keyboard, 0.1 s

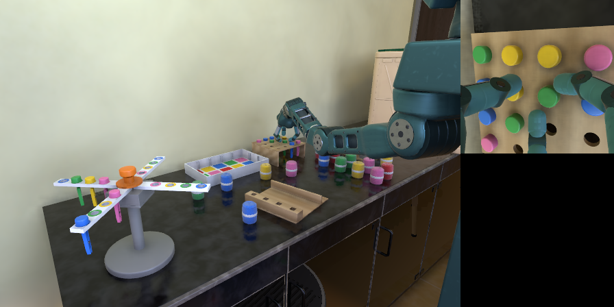R 238 375 1323, -1 88 48, 3 48 -87, 36, tips 0 -26 152, 23 13 152, -23 13 152. Base. Camera 475, -1 32 95, 100 4 0

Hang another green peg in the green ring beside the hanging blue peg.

> f2
